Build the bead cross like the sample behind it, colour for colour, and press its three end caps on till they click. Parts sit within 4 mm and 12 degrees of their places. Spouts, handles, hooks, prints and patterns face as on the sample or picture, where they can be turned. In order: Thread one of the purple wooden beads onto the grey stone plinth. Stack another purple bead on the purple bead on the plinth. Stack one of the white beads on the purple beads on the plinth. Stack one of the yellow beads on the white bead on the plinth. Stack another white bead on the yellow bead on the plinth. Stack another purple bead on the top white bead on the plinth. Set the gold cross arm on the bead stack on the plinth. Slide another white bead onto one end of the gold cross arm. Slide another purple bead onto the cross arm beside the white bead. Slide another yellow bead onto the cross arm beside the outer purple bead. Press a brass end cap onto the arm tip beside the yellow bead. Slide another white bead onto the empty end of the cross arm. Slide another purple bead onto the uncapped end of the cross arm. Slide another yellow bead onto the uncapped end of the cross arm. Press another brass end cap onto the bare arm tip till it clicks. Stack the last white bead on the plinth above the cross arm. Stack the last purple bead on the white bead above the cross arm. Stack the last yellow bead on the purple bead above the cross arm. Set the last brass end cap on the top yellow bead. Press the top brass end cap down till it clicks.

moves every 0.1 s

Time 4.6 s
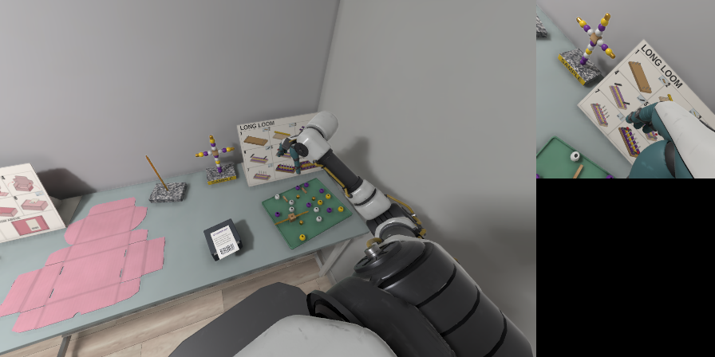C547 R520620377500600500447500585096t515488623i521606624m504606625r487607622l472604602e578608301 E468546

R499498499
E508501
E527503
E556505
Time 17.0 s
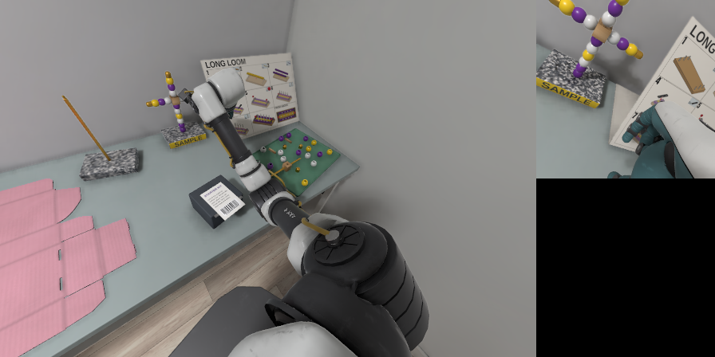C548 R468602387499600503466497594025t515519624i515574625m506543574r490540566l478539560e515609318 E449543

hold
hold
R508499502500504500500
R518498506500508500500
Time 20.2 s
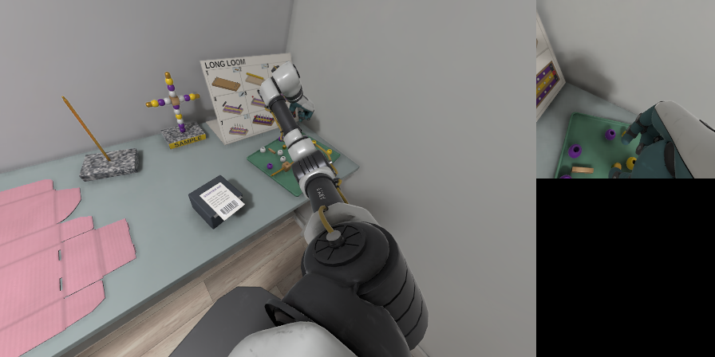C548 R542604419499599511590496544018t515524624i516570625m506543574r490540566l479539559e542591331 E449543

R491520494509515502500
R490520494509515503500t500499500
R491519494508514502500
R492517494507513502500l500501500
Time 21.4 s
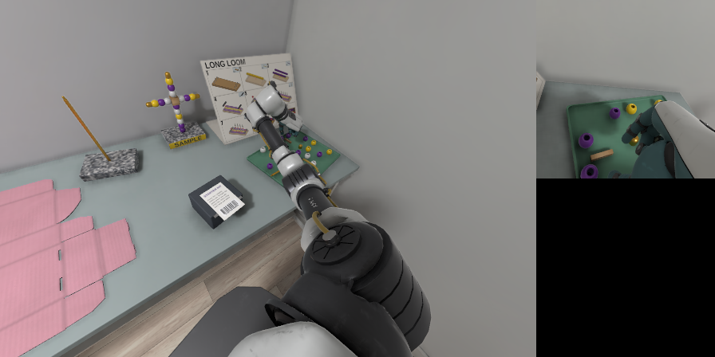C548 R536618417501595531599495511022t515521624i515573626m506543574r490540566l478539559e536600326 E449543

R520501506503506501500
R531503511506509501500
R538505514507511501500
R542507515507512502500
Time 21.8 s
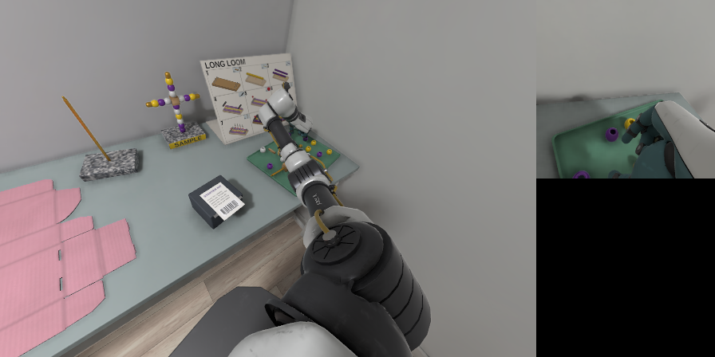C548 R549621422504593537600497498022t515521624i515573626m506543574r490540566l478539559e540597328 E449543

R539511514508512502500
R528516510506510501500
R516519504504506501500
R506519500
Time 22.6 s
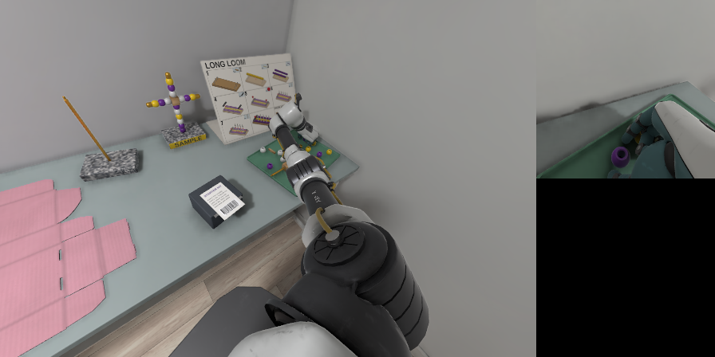C548 R562632428507589545599500484022t515521624i515573626m506543574r491540566l478539559e538595330 E449543

hold
Rt500505500i500494500
hold
Ri500493500
Rt500505500i500493499
Rt500505500
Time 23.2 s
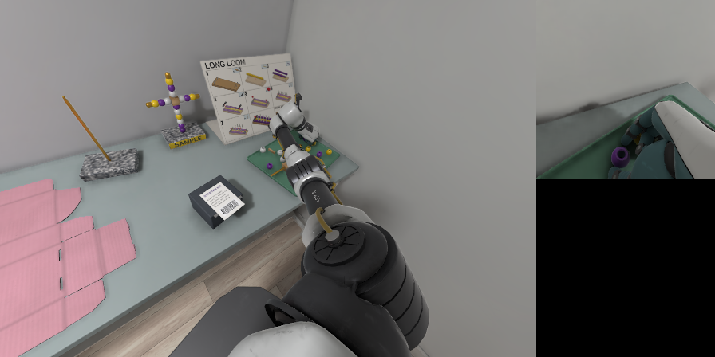C548 R562632428508589545599500484017t515525624i515570626m506543574r491540566l478539559e538594330 E449543

Rt500501500i500495499
Rt501512497i502485496m500500498r500500499l501500499
Rt501522493i503477492m500500497r500500497l501500497
R500494498t501523493i503477492m500500497
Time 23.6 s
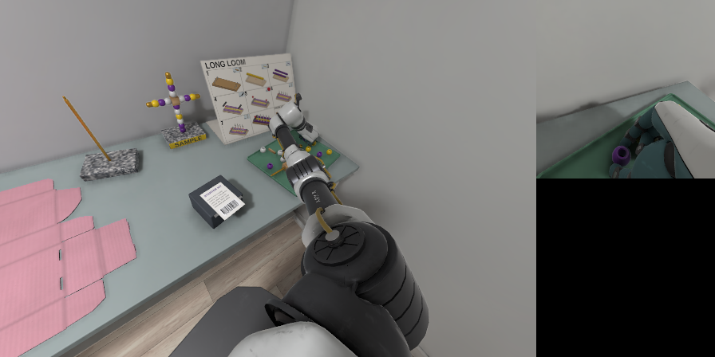C548 R562632428507589545599501484009t516528624i516562625m506543573r491540565l479539558e538594330 E449543

R500483497i503480493m500500497r500500497
R490472497500497499500t499489503i498514504m500500502r499500502l500500502
R475468496500492499500i498514504l500500502
R470475496500490500500m500500502r500500502
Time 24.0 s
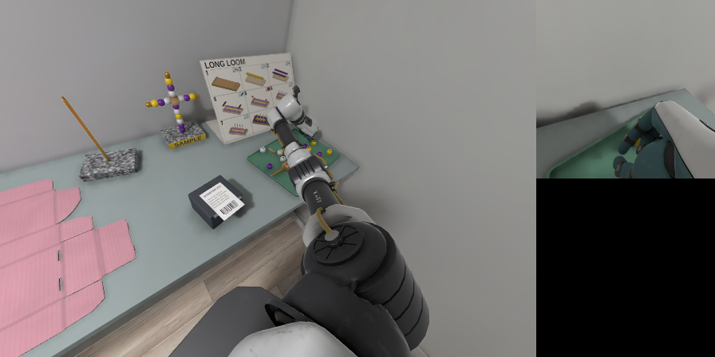C548 R558625428506589545599500487000t515537622i517555623m506543572r490540564l479539558e540595329 E449543

R483487497m500500501r500500501l500500501
hold
hold
R497499499502498500500t500491500i500509500
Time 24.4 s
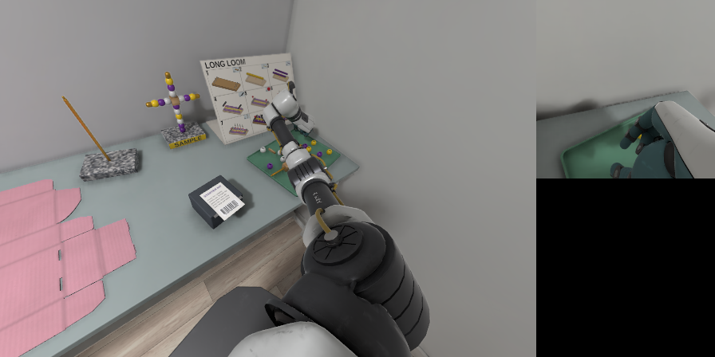C548 R552621427503589545600500494009t515529624i515564625m506543574r490540566l479539559e540595329 E449543

R492500500504495500500
R487502502506491500500
R484503503507489501500
R482505504508488501500
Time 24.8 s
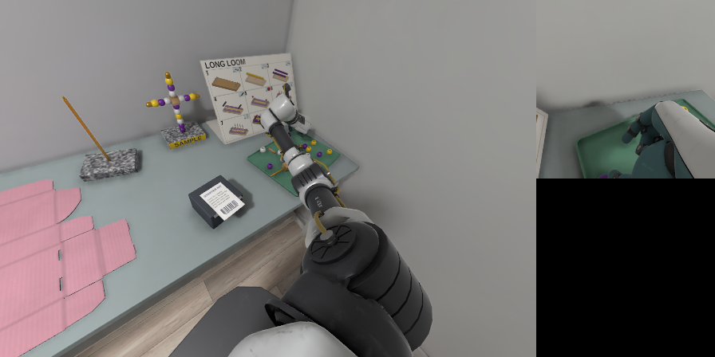C548 R547622429497585552600500506022t515521624i515573625m506543574r490540566l479539559e544599326 E449543

R483507503508489501500
R488512501505492501500
R495516500503495501500
R499517499
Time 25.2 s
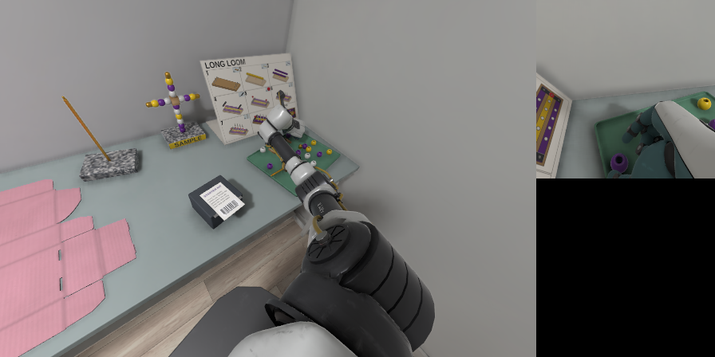C548 R541628431489581558598500518022t515521624i515573625m506543574r490540566l479539559e547603322 E449543

R500514499
R500507499
R500502498
Rt500499501
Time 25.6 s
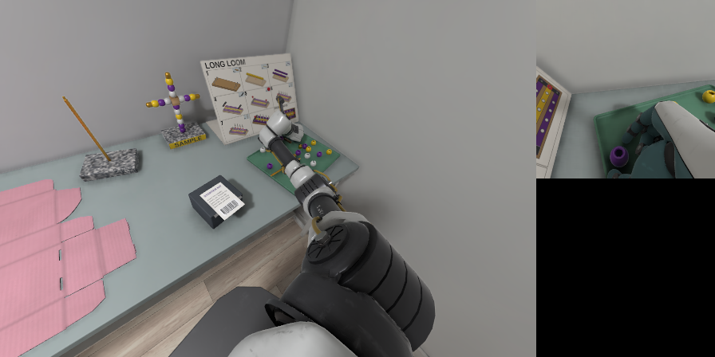C548 R541632431489580558598500519022t516521624i515573625m506543574r490540566l479539559e546605322 E449543

hold
R500499499
R500491499t498499500
R499481498t498498500
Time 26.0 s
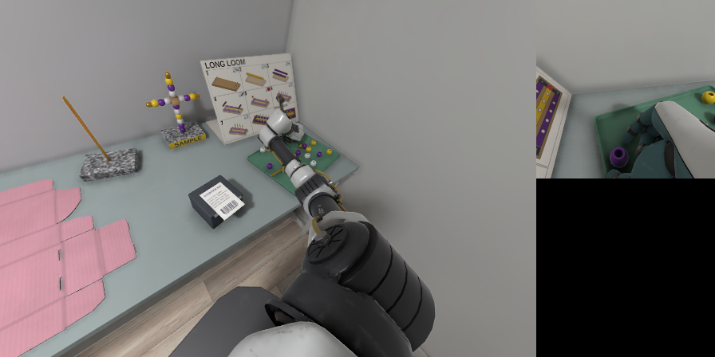C548 R541630431489581558598501519022t515521624i515573625m506543574r490540566l479539559e547604322 E449543

R496473488t499499500
R492472475
R487478463
R483486456
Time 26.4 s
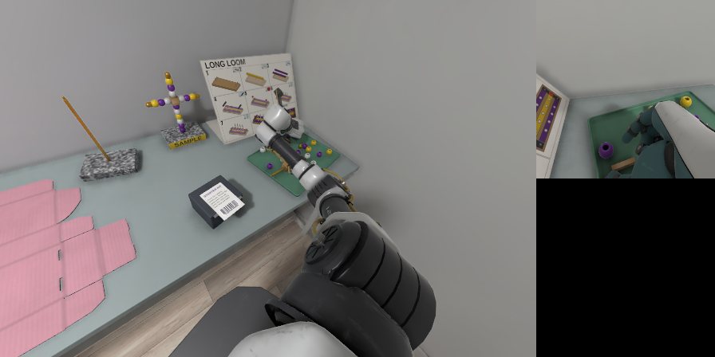C548 R537621422489580558598500518023t514520624i515573625m506543574r490540566l479539559e555603320 E449543

R482492454t501501500
R483494457
R487495467
R491497477
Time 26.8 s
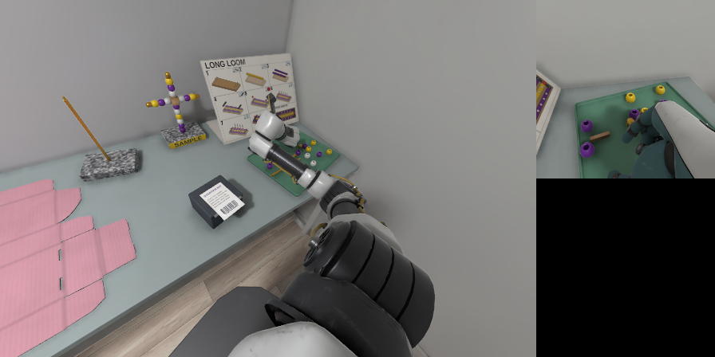C548 R530619405489580558598500519022t515521625i515573625m506543574r490540566l479539559e564603316 E449543

R496498488
hold
R500498498
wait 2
R500497499
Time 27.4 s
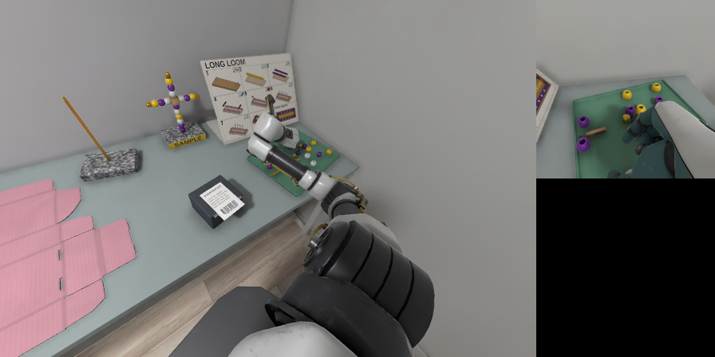C548 R529619402489581558598500518022t515521625i515573625m506543574r490540566l479539559e565603315 E449543

hold
hold
hold
R504498509499499499500
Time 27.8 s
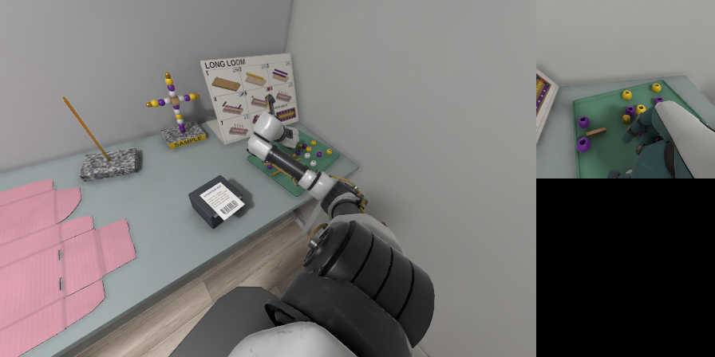C548 R530619403489581558598500519022t515521625i515573625m506543574r490540566l479539559e565603316 E449543

R508499521497497499500
R513501534495494499500
R518502543494493498500
R520503546494492498500
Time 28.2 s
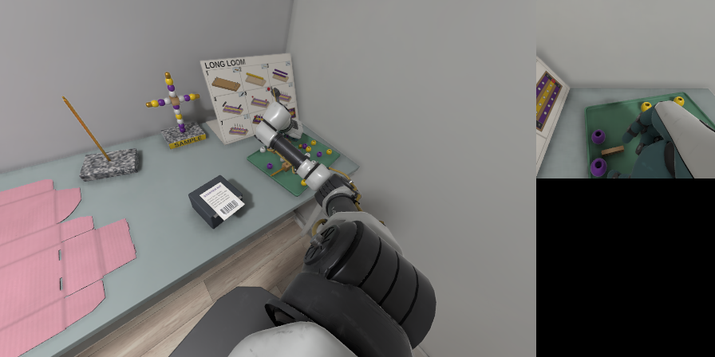C548 R535620416487585551597500526022t515521625i515573625m506543574r490540566l479539559e560601320 E449543

R519507545494492498500
R514513533495494498500
R508519520497496498500
R504521509499498499500
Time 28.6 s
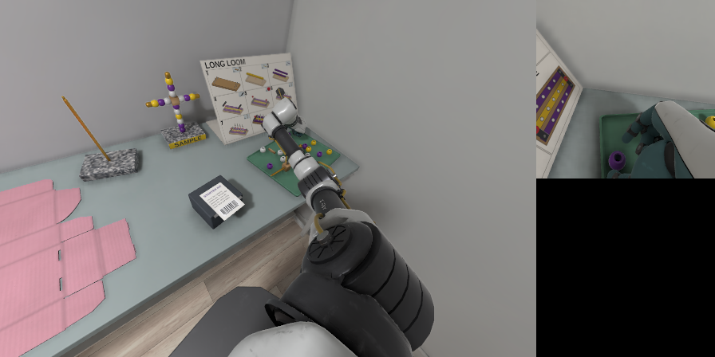C548 R541628431484589542594500535022t515521625i515573625m506543574r490540566l479539559e548599324 E449543

R501519501
R500511498
hold
Rt499500500
hold
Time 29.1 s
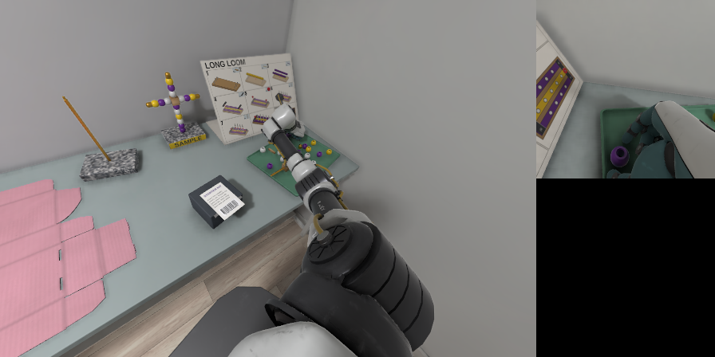C548 R541632432484589542594500535022t516521624i515573625m506543574r490540566l479539559e546601324 E449543

Rt499505500i500496500
R500500499
R500501500
Rt500505500i500496500
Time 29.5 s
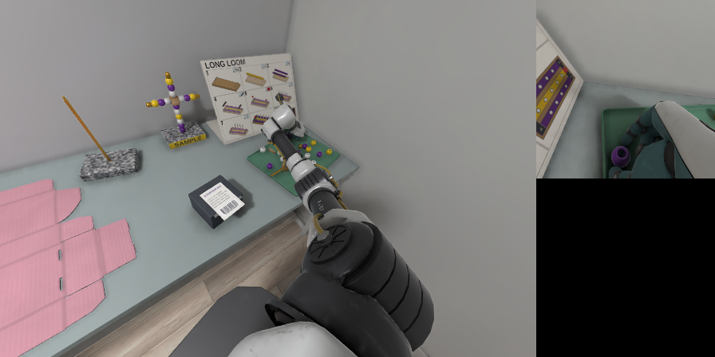C548 R541632432484589542594500535016t514525624i516569625m506543574r490540566l479539559e546601324 E449543

hold
Ri499496500
Rt501504499i500498500
Rt501514496i501489497m500500498r500500498l500500499
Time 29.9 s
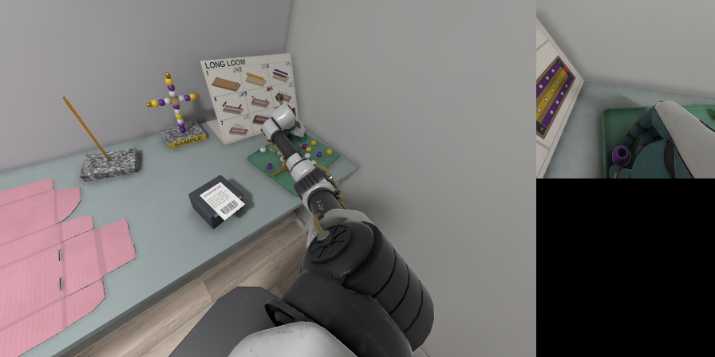C548 R541632432484589542594500535013t515527625i515566625m506543574r490540566l479539559e546601324 E449543

R500498498t502524492i503480493m500500497r500500497l500500497
R500488498i503480493m500500497l501500497
R498476496500499500500t501512497i502488497m500500497r500500497
R486467491499497501500t500507498i501492498m500500497r500500497l501501498
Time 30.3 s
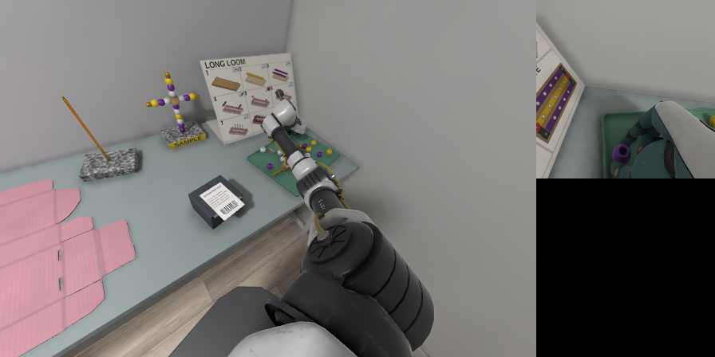C548 R540626431484589542593500536008t516531624i516564625m507543570r490540562l479539556e547600324 E449543

R472466486497495502500t500506498i501493498m500500497l501501498
R461468482496493503500t500505499i501494499m500500497r500500497l500500498
R456472480495491504500t500507498i501493498m500500497l500500498
R455475480495490504500t500509498i501492498m500500497r500501497l500500498
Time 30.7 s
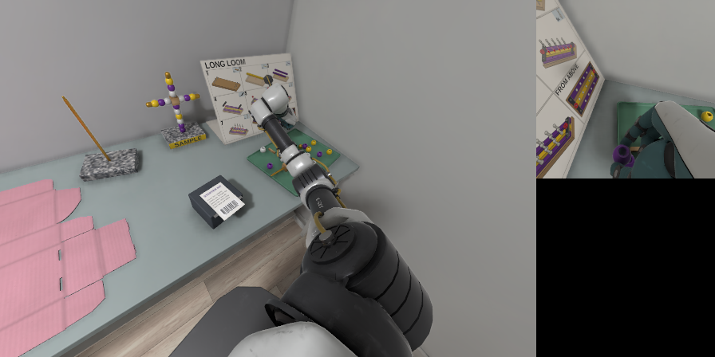C548 R523614424475591534589507546009t515530624i515564625m507543566r490540559l479540554e544599326 E449543

R454476480496490504500m500500497l500501498
R453477480496490503500t501508498i501493498r500501498l500501498
R453478480496489503500t501504499i501496499m500501498r500501499
R453479480497489503500m500501500r500502500
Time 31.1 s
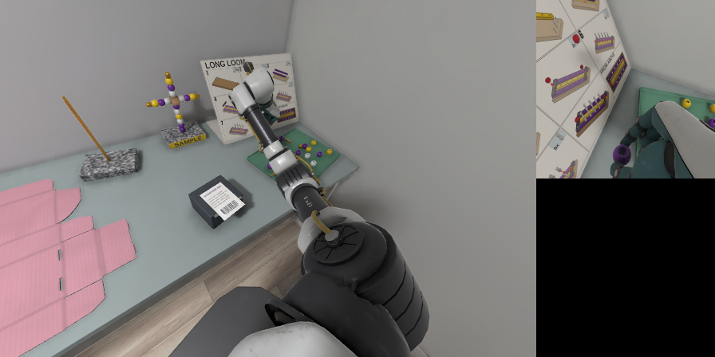C548 R502605415466591524580514559009t516530624i516564625m507544563r490541557l478541551e532600326 E449543

R453480479498489503500t500504499i500496499m500501501l500500501
R452480479498488503500i500496499
R452480479498488503500
R453481479499488502500
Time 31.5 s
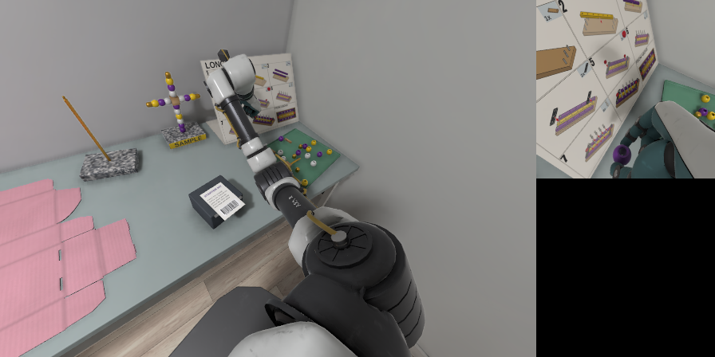C548 R481597406459590515568519571010t516530624i515565625m507545564r490543558l478541552e517599325 E449543

R452481479499488502500
R452482479499488502500
R451482479500487502500t500505499i501495499
R451482479501487502500
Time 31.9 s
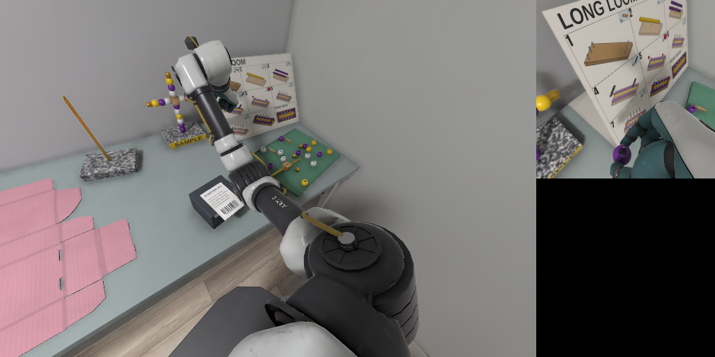C548 R460590397455589506553521582010t515530624i515565625m507545564r490543558l478541552e500596321 E449543

R451482479501487502500
R452483479501487502500
R452483479502487502500
R451483478503486501500
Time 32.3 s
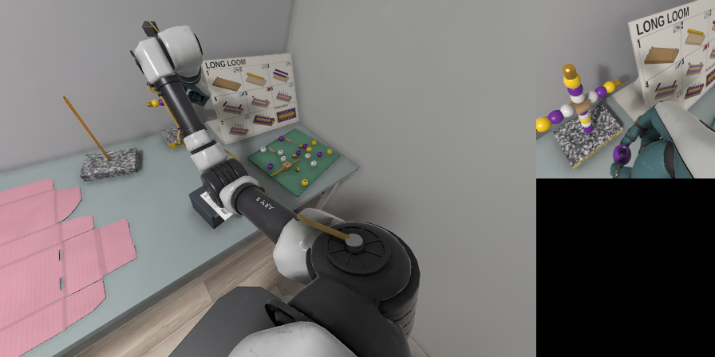C548 R438584388453588499535520592010t515530624i515565625m507545565r490543558l478541552e486591316 E449543

R451483478503486501500
R451483478503487501500
R452483479504487501500
R451483478505486501500
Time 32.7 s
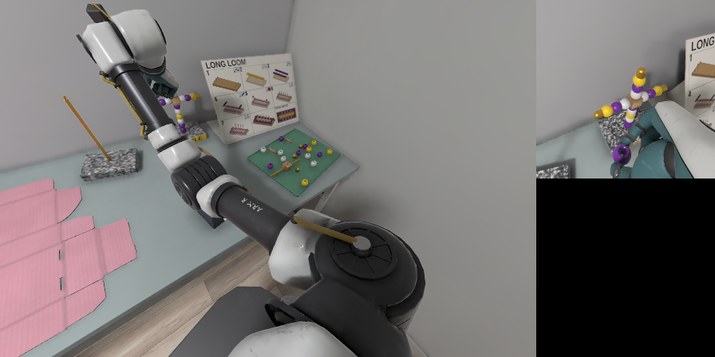C548 R417577379453588494515515598010t515530624i515565625m507545565r490543558l478541552e474584309 E449543

R450482478505486501500
R450482478506487501500
R452483478506487501500t501506499i501493499
R453483478506487500500t501507498i501492498
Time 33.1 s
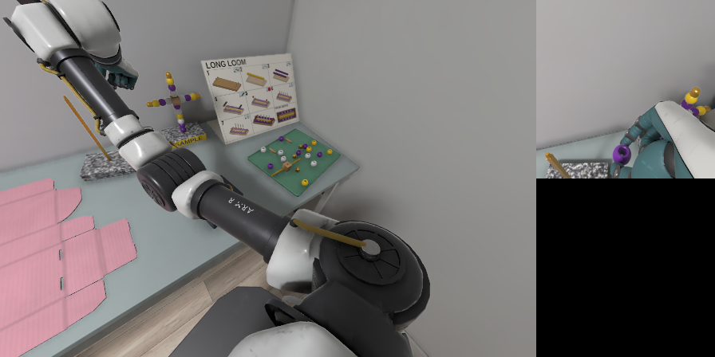C548 R398571371454588492497508600009t515530624i516565625m507545565r490543558l478541552e465574301 E449543

R457483480506488500500t501509498i501491497m500500499r499500499l501500499
R465486483506490500500t500508498i501492498
R477490488504493501500t500509498i501491498l500501499
R488494494502497501500i501492498m500500499r500501499
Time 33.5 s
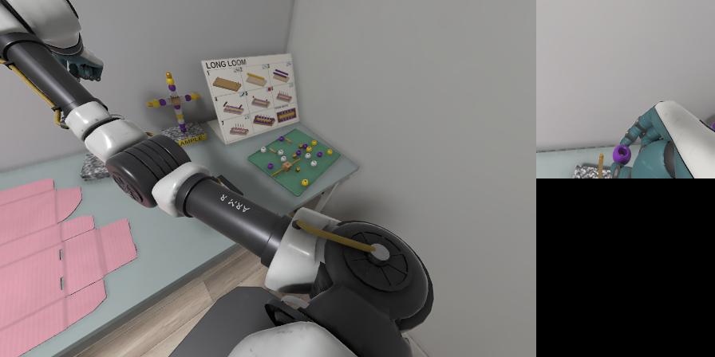C548 R383566365456589491482501598009t516530624i515564625m507545564r490543557l478541551e460564297 E449543

R497497498t500505499i500496499r500500499
Rt500503499i500497499m500500502r500500501l501499501
R501498498m500500503r500499502l501499502
Rm500499504r500499503l501499503
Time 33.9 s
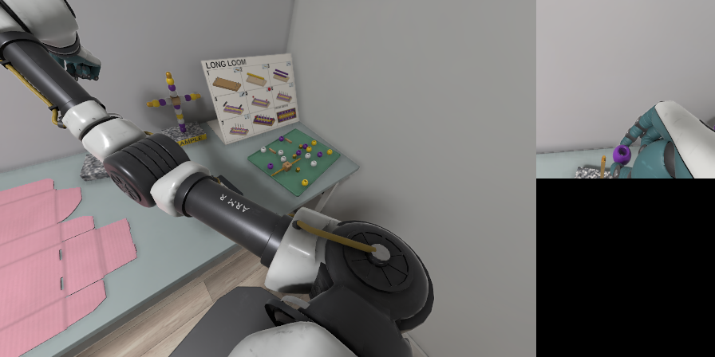C548 R382565364455589492482500598010t515530624i515565625m507544565r490542558l478541553e460563297 E449543

hold
R497499497
R489501496t500504499i501495499
R485503494t500505499
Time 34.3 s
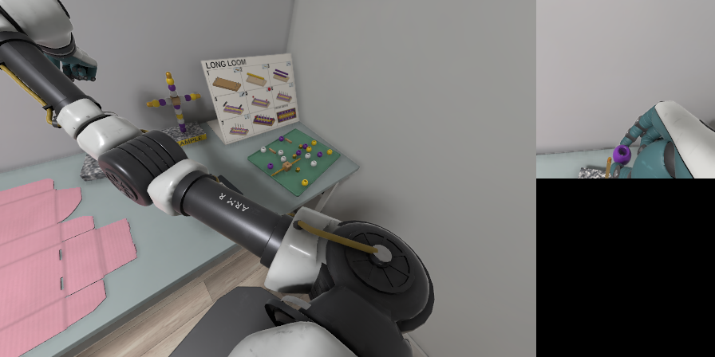C548 R379566364455589492482500598009t515530624i515565625m507543567r490542560l479541554e459561296 E449543

R488506494
R493509496m500501500
R498510498
R500515498
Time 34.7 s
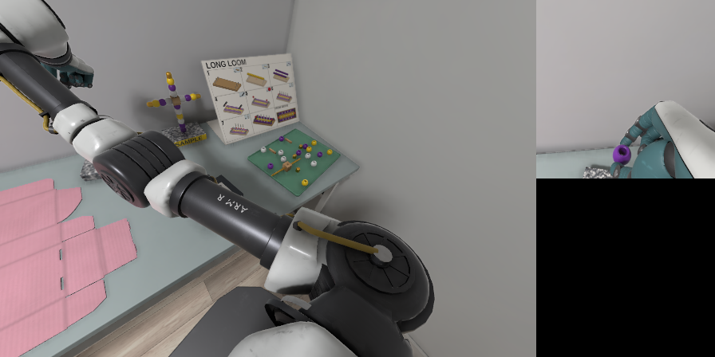C548 R376571363455589492482500598009t515530624i515565625m507544567r490542560l479541554e459561295 E449543

R500522498
R500529498
R501535498
R501539498t501503500
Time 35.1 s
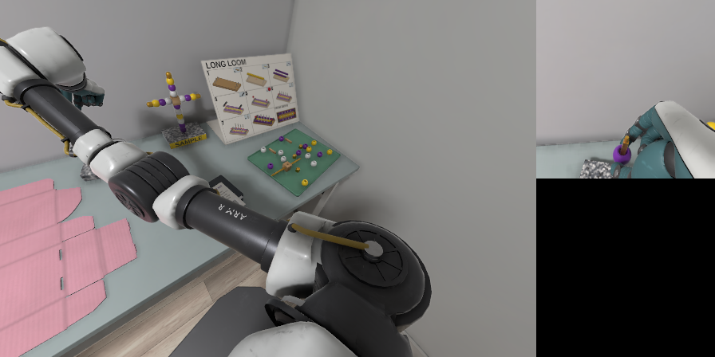C548 R376583363455589492482500598009t515530624i515565625m507544567r490542560l479541554e459570294 E449543

R501540498
R500540498
R500540498i500496499
R501541498t500503499m499500501r500500501
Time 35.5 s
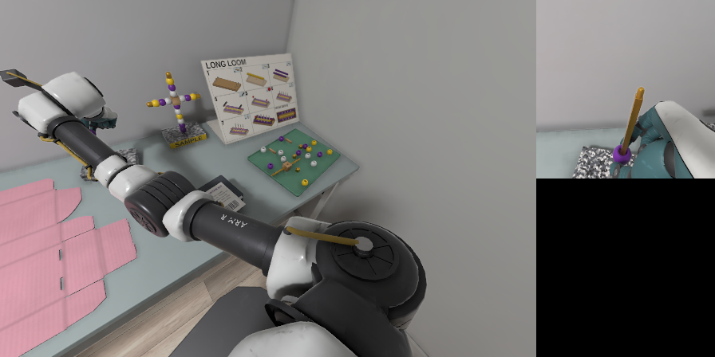C548 R376601363455589492482500598009t516530624i515565625m507544567r490542560l479541554e461581292 E449543

R501541498
R501540498
R500537499
R500531499t500504499i501494499
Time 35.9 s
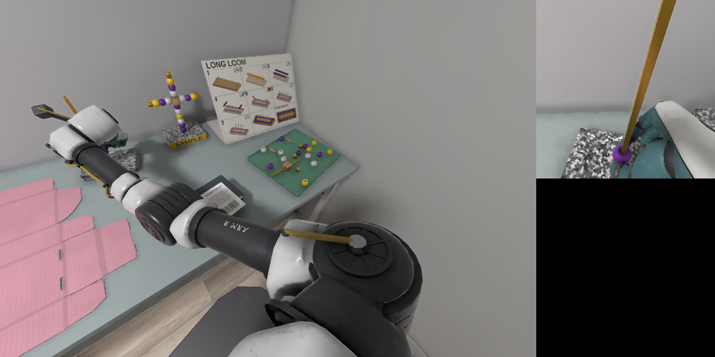C548 R376621363455589492482500598010t516530624i515565625m506544568r490542560l479541554e464588291 E449543

R501523498m500500499r500500499
R501513498t500503499i501495499
hold
Ri500496499m500500501
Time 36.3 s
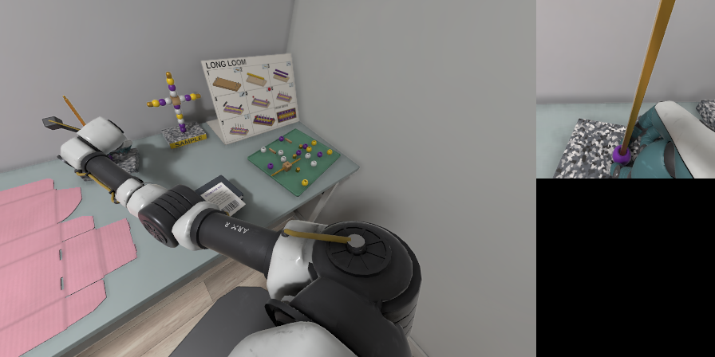C548 R376626363455589492482500598010t515530624i516565625m506544567r490542560l479541554e464589291 E449543

Rr500499501
hold
hold
hold
hold
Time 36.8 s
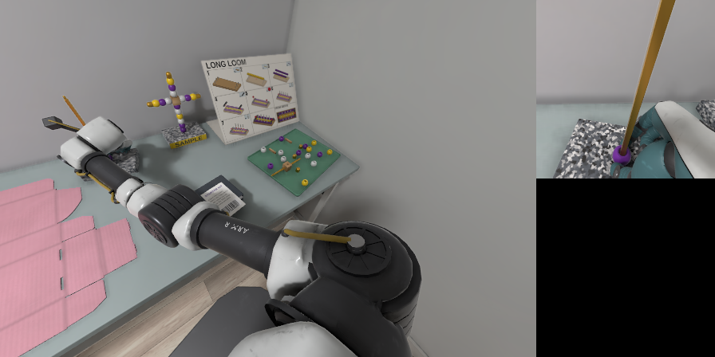C548 R376626363455589492482500598010t515530624i515565625m506544568r490541561l479541554e464589291 E449543

hold
Rt500502500i500498500
Rt500501500i500499500
R502498499t500498500i500502500
Rt500496500i500504500
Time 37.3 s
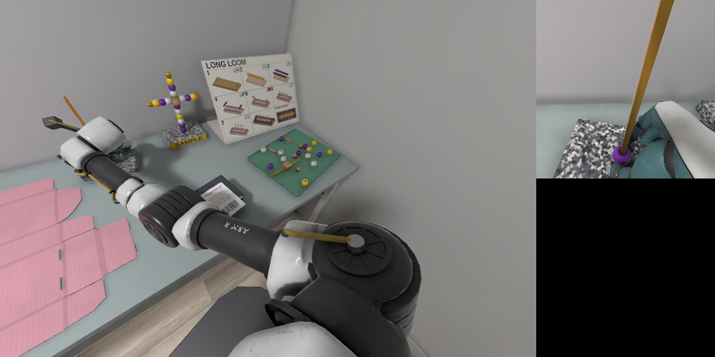C548 R376626363455589492482500598012t515528624i515566625m506544568r490541561l479541554e464589291 E449543

R501498498t500492500i500507500m500500501r500500501l500500501
Rm500499503r500500502l500500502
Rm500499504
R501498499m500499504r500500502l500500502
